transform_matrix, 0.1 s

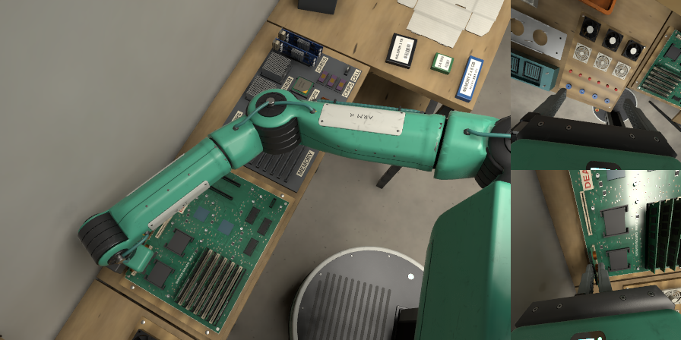R 690 33 53, 0 0 -100, -97 22 -1, 10. L 510 334 225, 0 0 -100, 0 -100 0, 110. Base. Camera 399 97 981, 10 -33 -94, -96 -27 0
right matrix: -0.224 -0.975 0.005 0.690 -0.975 0.224 -0.003 0.033 0.002 -0.005 -1.000 0.053; gripper: 0.010
left matrix: 1.000 0.001 -0.001 0.510 0.001 -1.000 -0.001 0.334 -0.001 0.001 -1.000 0.225; gripper: 0.110
base: 0.000 0.000 0.000

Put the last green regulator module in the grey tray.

right matrix: -0.225 -0.974 0.002 0.682 -0.974 0.225 -0.004 0.004 0.004 -0.003 -1.000 0.066; gripper: 0.000
left matrix: 1.000 0.000 -0.001 0.510 0.000 -1.000 0.000 0.334 -0.001 0.000 -1.000 0.224
